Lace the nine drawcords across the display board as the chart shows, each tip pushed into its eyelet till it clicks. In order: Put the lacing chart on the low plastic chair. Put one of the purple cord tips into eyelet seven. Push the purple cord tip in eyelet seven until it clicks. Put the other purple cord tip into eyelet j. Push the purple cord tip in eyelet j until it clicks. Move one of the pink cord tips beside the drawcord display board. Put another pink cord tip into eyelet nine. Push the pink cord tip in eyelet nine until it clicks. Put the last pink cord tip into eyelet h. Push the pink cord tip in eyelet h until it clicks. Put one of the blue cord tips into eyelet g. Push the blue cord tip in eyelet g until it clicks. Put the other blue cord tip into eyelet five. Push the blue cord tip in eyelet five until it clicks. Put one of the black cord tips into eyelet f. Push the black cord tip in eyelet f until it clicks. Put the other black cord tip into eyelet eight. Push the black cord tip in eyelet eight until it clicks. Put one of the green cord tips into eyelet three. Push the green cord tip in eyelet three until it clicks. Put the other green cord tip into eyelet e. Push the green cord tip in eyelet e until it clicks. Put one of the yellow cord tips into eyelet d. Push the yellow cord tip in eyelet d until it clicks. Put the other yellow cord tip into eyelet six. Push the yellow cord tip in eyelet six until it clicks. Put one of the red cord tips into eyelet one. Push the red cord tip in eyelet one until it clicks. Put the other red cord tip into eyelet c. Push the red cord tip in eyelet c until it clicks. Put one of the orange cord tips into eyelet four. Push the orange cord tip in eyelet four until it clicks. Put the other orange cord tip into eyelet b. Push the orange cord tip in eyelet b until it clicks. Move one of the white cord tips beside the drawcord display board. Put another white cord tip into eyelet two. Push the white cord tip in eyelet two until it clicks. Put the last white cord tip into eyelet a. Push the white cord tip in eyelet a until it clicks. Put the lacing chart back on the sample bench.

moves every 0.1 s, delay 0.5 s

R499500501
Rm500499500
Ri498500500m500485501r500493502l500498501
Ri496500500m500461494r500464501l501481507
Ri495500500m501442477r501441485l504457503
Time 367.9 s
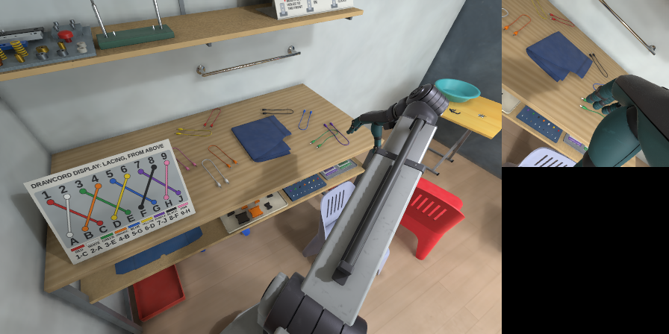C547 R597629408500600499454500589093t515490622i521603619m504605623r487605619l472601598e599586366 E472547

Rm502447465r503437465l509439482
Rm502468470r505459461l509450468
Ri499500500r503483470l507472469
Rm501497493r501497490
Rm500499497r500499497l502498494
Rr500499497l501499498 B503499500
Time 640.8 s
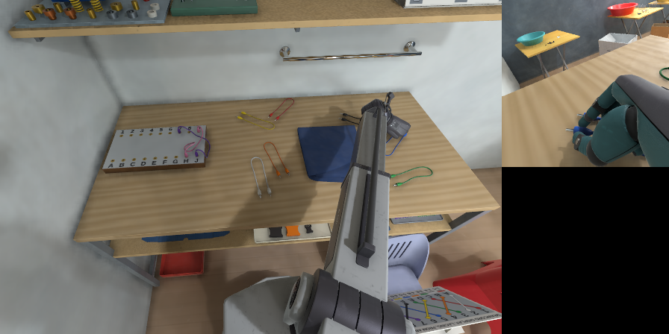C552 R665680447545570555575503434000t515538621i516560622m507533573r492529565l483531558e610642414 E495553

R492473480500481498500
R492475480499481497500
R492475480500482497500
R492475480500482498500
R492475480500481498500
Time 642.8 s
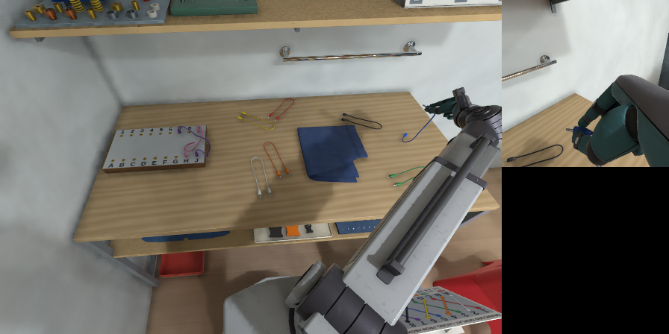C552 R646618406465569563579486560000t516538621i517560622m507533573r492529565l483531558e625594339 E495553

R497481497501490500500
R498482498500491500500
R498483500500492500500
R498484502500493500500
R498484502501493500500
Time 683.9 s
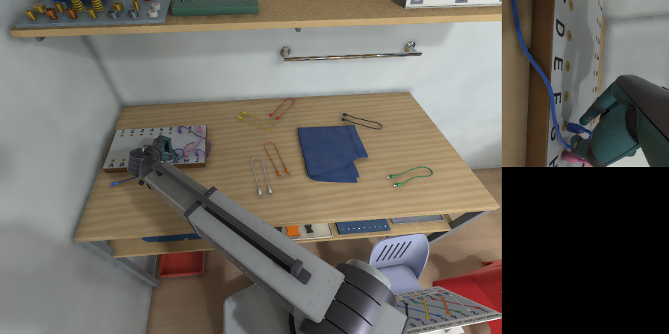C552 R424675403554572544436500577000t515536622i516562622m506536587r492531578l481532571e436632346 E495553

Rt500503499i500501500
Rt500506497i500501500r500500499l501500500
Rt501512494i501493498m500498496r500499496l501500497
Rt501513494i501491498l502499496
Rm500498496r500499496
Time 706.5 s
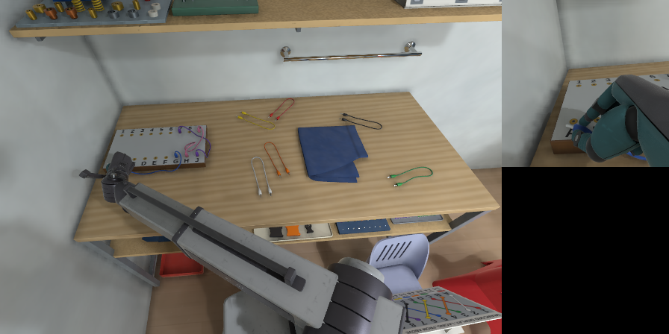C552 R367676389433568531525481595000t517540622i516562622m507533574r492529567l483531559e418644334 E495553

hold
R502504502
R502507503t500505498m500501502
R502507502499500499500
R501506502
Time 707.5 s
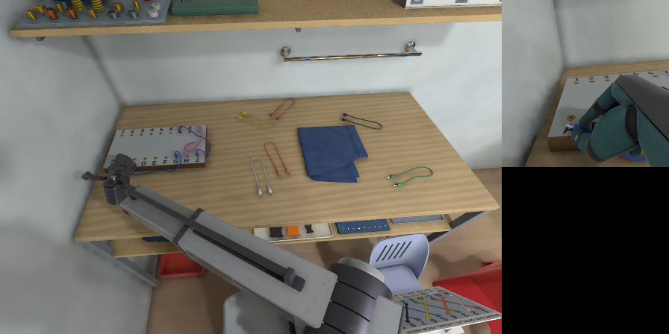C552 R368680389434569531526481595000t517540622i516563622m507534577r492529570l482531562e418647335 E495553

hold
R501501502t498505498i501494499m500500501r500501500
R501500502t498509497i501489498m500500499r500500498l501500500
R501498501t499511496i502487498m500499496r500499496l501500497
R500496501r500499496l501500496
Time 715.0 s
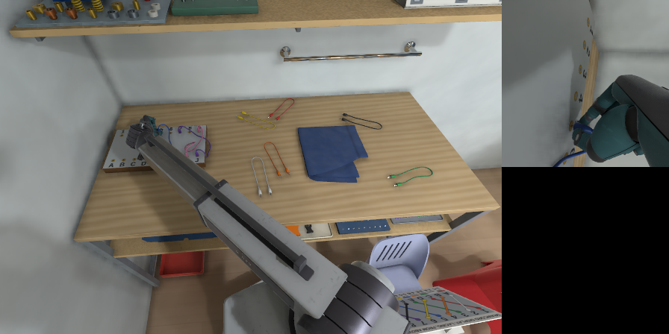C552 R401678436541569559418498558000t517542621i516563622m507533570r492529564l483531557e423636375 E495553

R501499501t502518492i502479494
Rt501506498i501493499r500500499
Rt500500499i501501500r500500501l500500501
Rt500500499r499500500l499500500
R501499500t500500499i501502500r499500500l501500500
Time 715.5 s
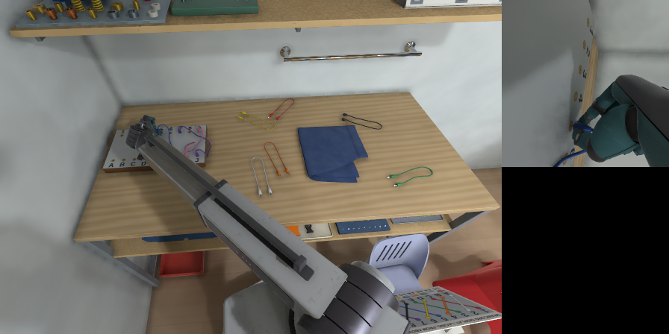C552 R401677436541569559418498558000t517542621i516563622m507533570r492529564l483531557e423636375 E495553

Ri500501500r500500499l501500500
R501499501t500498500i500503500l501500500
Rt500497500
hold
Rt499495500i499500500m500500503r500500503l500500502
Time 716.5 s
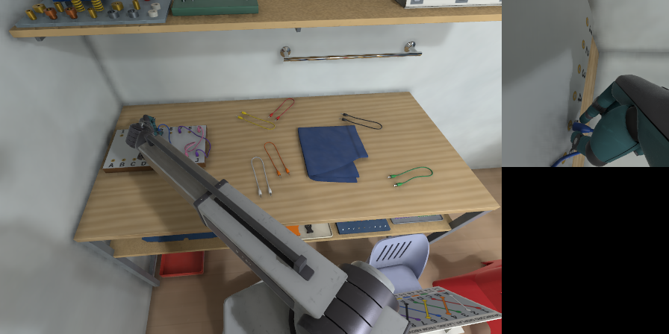C552 R401677436541569559418498558000t517536621i516567623m507532571r492529565l482531558e423636375 E495553

Rt500499500r500501503l500501502
R501498501499500500500m500502503l500501502
Rl500501502
Rt500504500i500497500m500500501
Rt500506500i500495499
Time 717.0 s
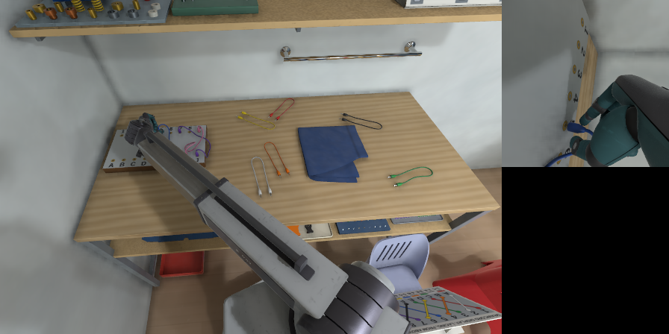C552 R400675437540572557418499558002t515532622i516565623m507534583r492530576l482531568e423633377 E495553

hold
Rt500505500i501496499
Rt500505500i500498500
Ri500503501
Rt500501499i499508501
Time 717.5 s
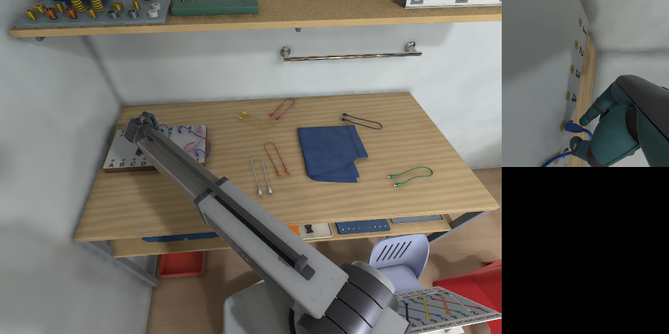C552 R401675437540572557418500558000t515534622i516562622m506536587r492531578l482533570e423632377 E495553

Rt501508497i500499500m500499498r500500498l501500499
Rt501516494i501488497m500498496r500499496l501499496
Rt501518493i502484496m500498496l502499496
Rt501517493i502485496m501498496r500499496l502499496
Rm501498496r500499496l502499496
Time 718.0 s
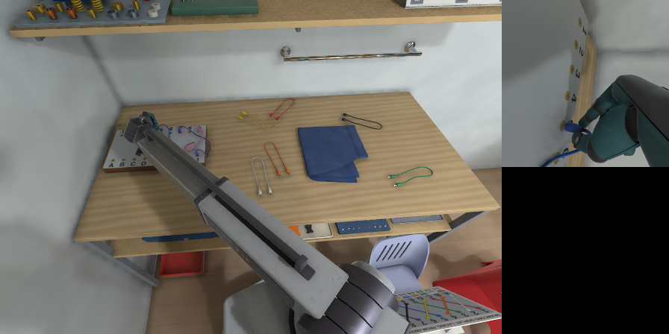C552 R401675437540572557418500558000t515539623i516562622m506536587r492531578l482533570e423632377 E495553

Rt501517493i502485496m501498496r500499496l501499496
R502500500t502519492i503484495m500498496r500499496l501499496
R502501500t502520492i503483495m500498496r500499496l500499496
Rt502521491m500498496r500499496
R501502501t502522490i503481494m500498496r500499496l500500498
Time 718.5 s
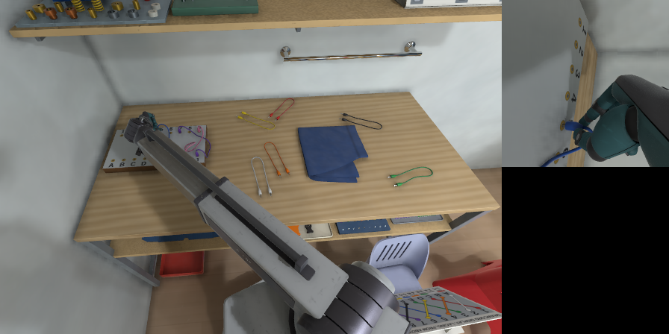C552 R401675437540572557418500558000t516542621i516560622m506536585r492530574l483531565e423632377 E495553

R501503501t502526488i503478492m500498496r500499496l500501498
Rt503528486i504476491r500500496
R502504501t503529485i503474490m501498496l500501499
R502506500r500500497
R502506500t504529485m501499496r500500497l501500500
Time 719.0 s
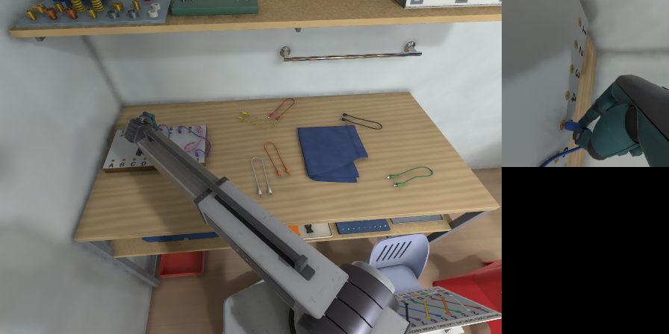C552 R401675437540572557418500558000t516542622i517559622m506536583r492528569l483530559e423632377 E495553

R502506501
R502507501
R502508501
R502509501i505475490m500499496r499501498
R503509501
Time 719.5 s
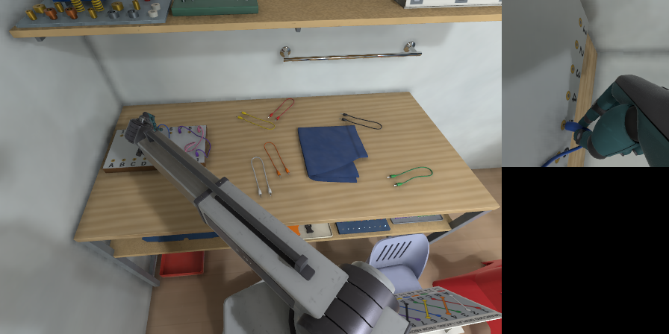C553 R400679433540572557418499557000t514543622i516558622m506536582r492528565l483531557e423637374 E495553

R503510501
hold
hold
hold
R503506502
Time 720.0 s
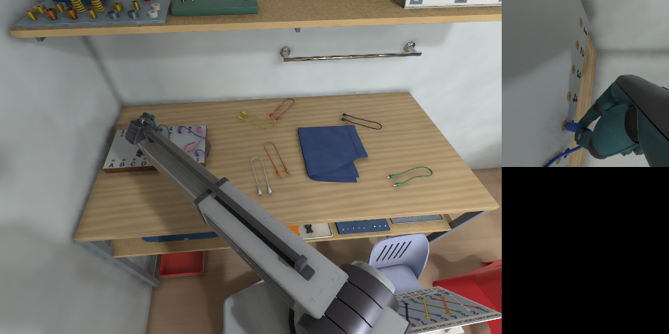C553 R400680433539572558418499557000t513543622i516559622m506537581r492528564l483531556e423638374 E495553

R502504502
R501502500
hold
R502502499
R503502499
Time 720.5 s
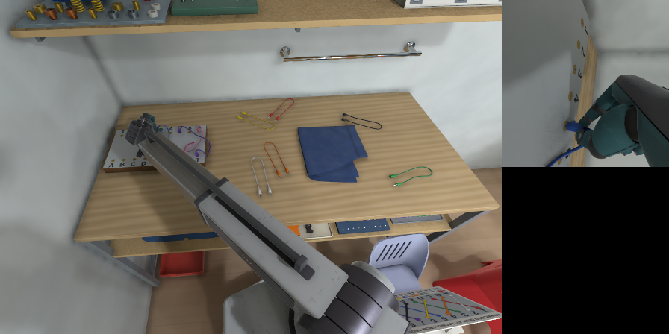C553 R400681433539572557418499557000t513544622i516559622m506537580r492529564l483531556e423639374 E495553

R504502500m501499496
R504502501
R503502502
R502502502
R502503501
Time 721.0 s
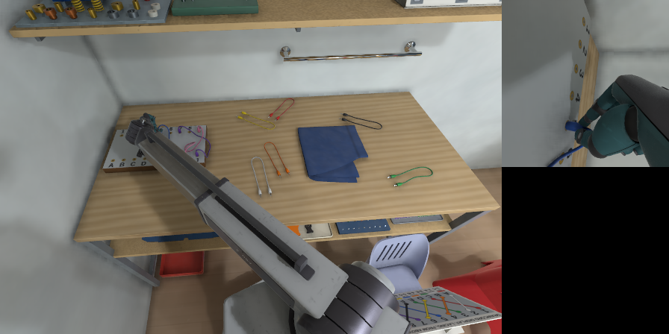C552 R401676437540572557418499558000t513544622i516559622m506538580r492529564l483531556e423634377 E495553

R501504500
hold
R502505500
hold
hold
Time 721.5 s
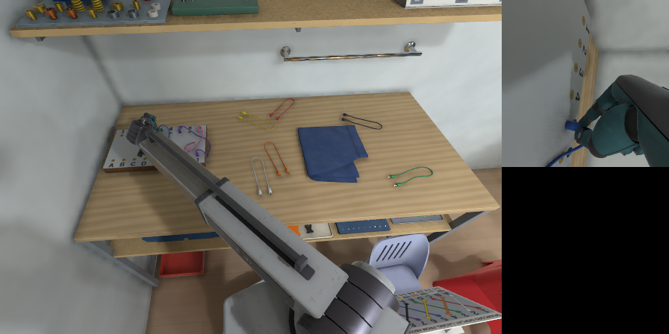C552 R401676437540572557418499558000t514544622i516559622m507538578r492529564l483531556e424634377 E495553

R502502500m500499498r500500499l500500501
R502499500t504519490i503480493m500498500r500500502l500500502
Rt502501497i501494499m500498503r500499506l500501509
R502499500t501489500i499503501m500499507r499501509l500501512
R501494498t501487500i499505501
R500489497t501487500i499505501r500502504
R503482497499501501500t500494500m500500503r500501503l500501504
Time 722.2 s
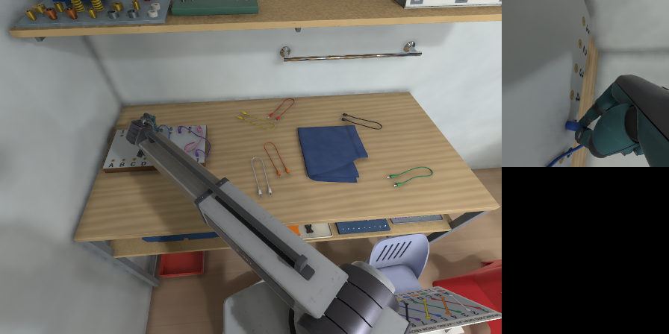C552 R401676437540572557418499558000t514544622i516560622m506537579r492528565l483531557e423634377 E495553

R510477499497503502500i500501500r500501502
R525479507494506504500t500501500r500501502
R539485516492508506500i500499500l500501502
R547492521491509507500
R549496522492510507500
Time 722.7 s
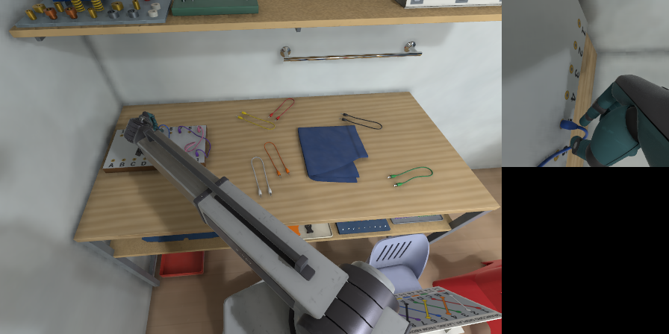C552 R401672436540572556419499558005t515530622i515565623m506536585r492530576l482531568e424629376 E495553

R551498521492510507500
R552499519492509508500
R552500517493509508500
R553500515493509508500
R553500514493509508500
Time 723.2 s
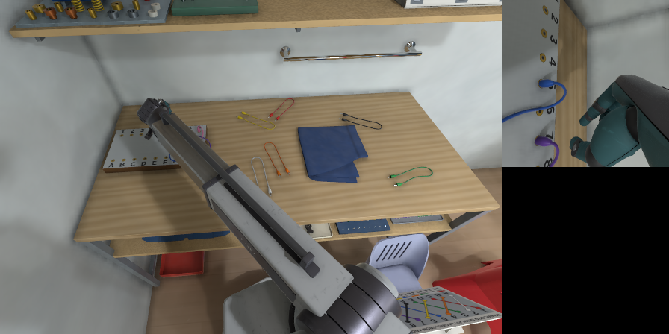C552 R421665443538583539428500570004t515531622i515564622m506536587r492531578l482532570e440619386 E495553

R553500513494509508500
R554500512495509508500
R554500511495509508500
R554500510495509508500
R554500510495509508500
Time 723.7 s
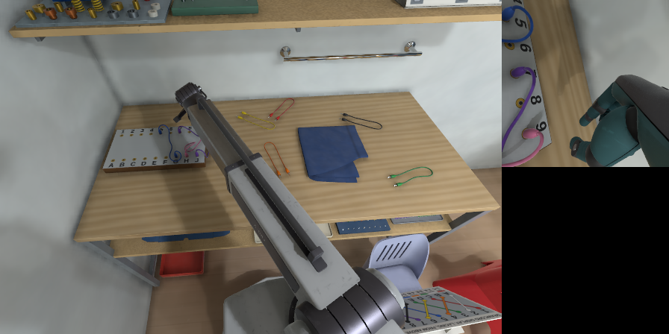C552 R450665451530593521441500581004t515531622i515564622m506536587r492531578l482532570e466616398 E495553

R555500510495509509500
R555500509495509509500
R555500508496509509500
R554501508497508509500
R555501508497508509500
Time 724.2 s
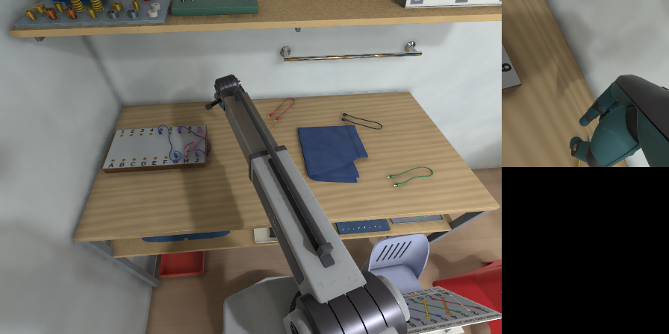C552 R478666456517598508456501590004t515531622i515564622m506536587r492531578l482532570e494615405 E495553

R555501507497509509500
R555501507497509509500
R555501507497508509500
R555501506498508509500
R555501505498509509500
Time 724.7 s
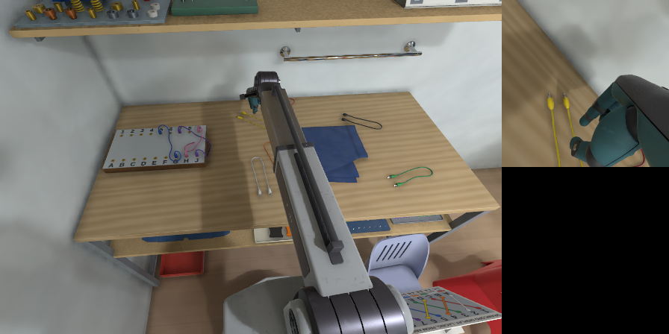C552 R508666460499600499471501596004t515531622i515564622m506536587r492531578l482532570e523615411 E495553

R555501505499509509500
R554501505499509509500
R554501504499509510500
R554501504500509510500
R555502503500509510500
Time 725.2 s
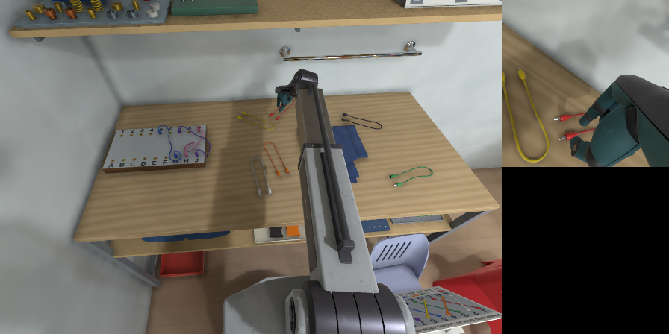C552 R537667463481598495487502599004t515531622i515564622m506536587r492531578l482532570e552617414 E495553

R551502501500508509500
R531501501500505505500
R510500501
R501500500500501500500
hold
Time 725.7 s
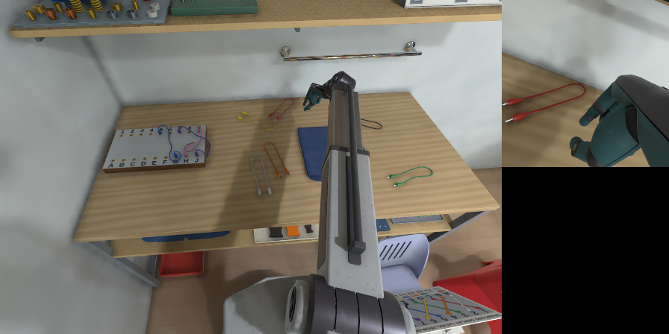C552 R566667466462592499504502600004t515531622i515564622m506536587r492531578l482532570e581620414 E495553

R503500500
R523500500500504504500
R544501500501508509500
R553502498502509511500
R554502496502509510500
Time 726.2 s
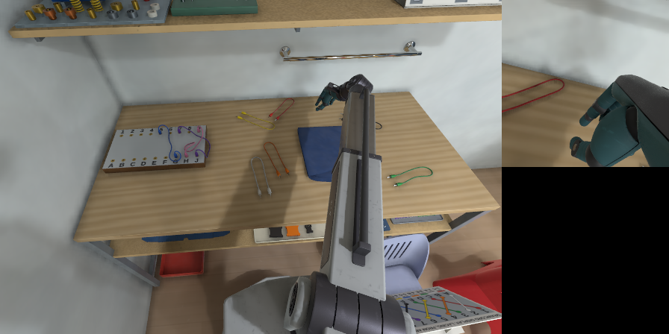C552 R574667466457590501509503600004t515531622i515564622m506536587r492531578l482532570e589621413 E495553

R554503493502509510500
R553504491502510511500
R550507490503510510500
R545511491503509509500
R532518494502507507500
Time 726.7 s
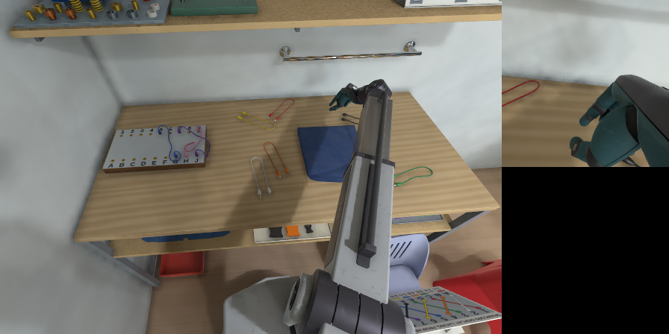C552 R595667465445583510521503598004t515531622i515564622m506536587r492531578l482532570e609625410 E495553

R517522498502505505500
R505520501
R498514502
R496507501
hold
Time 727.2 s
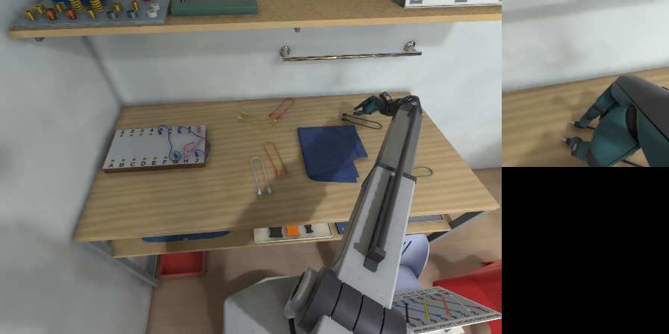C552 R620672461434571523536503593004t515531622i515564622m506536587r492531578l482532570e632635402 E495553

hold
R500500501
hold
hold
R499500500
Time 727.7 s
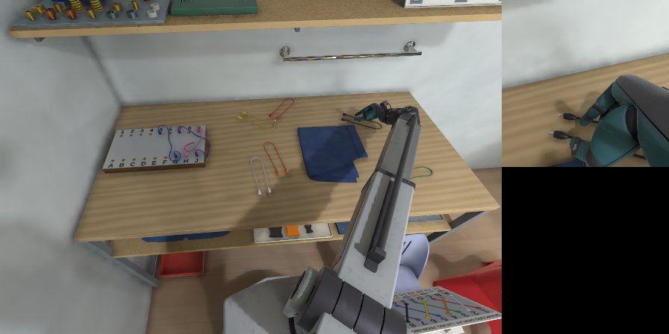C552 R621679461433570525538503592004t515531622i515564622m506536587r492531578l482532570e632641401 E495553

hold
R499500500
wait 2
R494503504
R489506507500500501500
R484510510
R482512511500499500500
R484513509
R488512507
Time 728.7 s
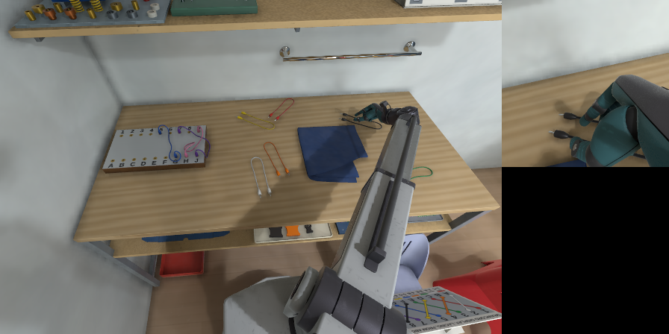C552 R620679462433570525538503592004t515531622i515564622m506536587r492531578l482532570e631641402 E495553

R493509504
R497506501
hold
hold
R500500501
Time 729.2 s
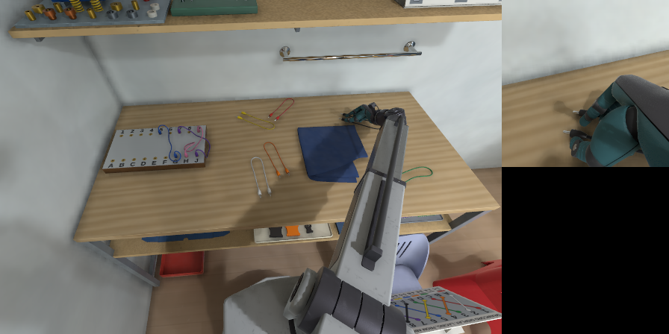C552 R611686467432569525537503593004t515531622i515564622m506536587r492531578l482532570e625647406 E495553

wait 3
R500501500
R500502500
hold
R499502501
Ri500498500
Rt499504500i501495499
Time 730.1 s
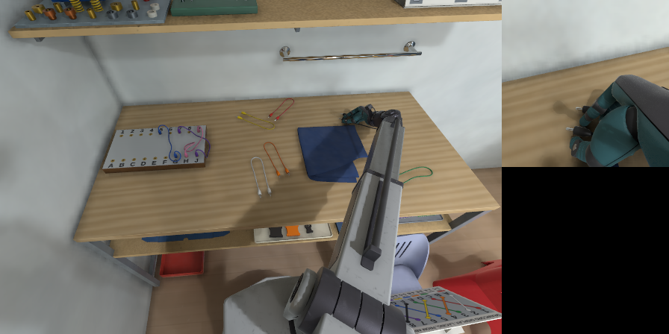C552 R611687467432569525537503593004t516531622i515564622m506536587r492531578l482532570e624649407 E495553

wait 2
Rt498504500i499503500
Rt498504500i499504501
Rt498504500i499504501
R500502501t498505500i500503501
Rt498505500i500501500
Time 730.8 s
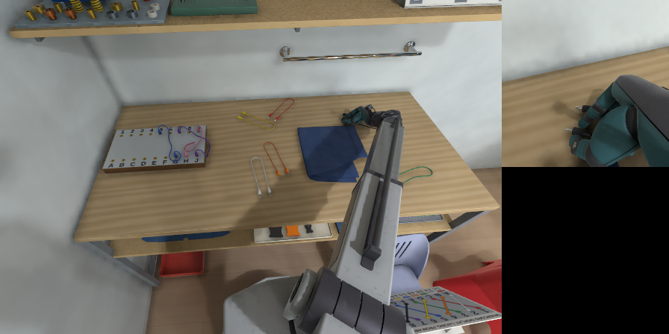C552 R611687467432569525537503593000t517533622i516559622m506536587r492531578l482532570e624649407 E495553

Rt498505499i501496499
Rt497506499i500496499
Rt497501499i499505501
Rt498506497i500502500m500500499r500500499l501500499
Rt498509496i500498500m500498496r500499496l501499496
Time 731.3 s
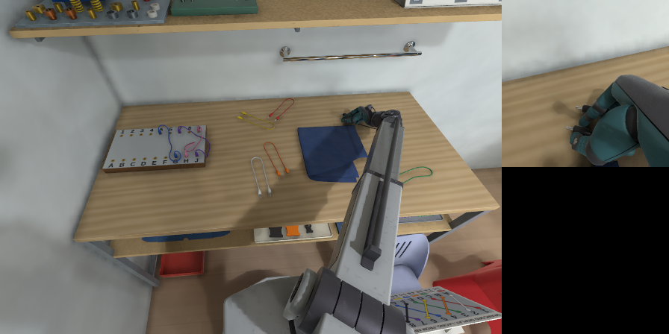C552 R611687467432569525537503593000t517537623i516563622m506536587r492531578l482532570e625649407 E495553

Rt499508497l502499496
Rt499506498m500498496r500499496l502499496
R499501501i500496499m500498496r500499496l501499496
Rt500508498i501495499m500498496r500499496l501499496
Ri501494499m500498496r500499496l501499496
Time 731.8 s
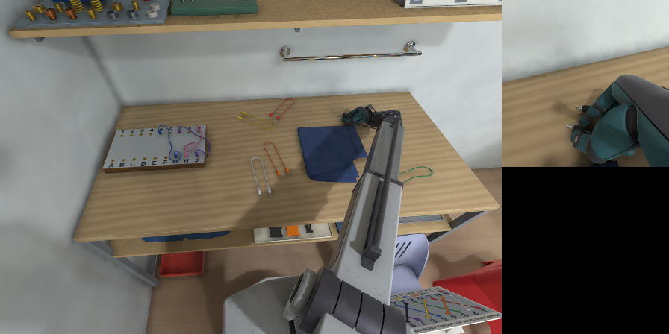C552 R611687467432569525537503593000t517540621i516564622m506536586r492531577l482532569e625649407 E495553

Rm500499496r500499496l501500497
Rm501499496r500499496
Rt499507498m501499496r500499496l500501498
Rm501499496
hold
R499500500m500499496r500500498
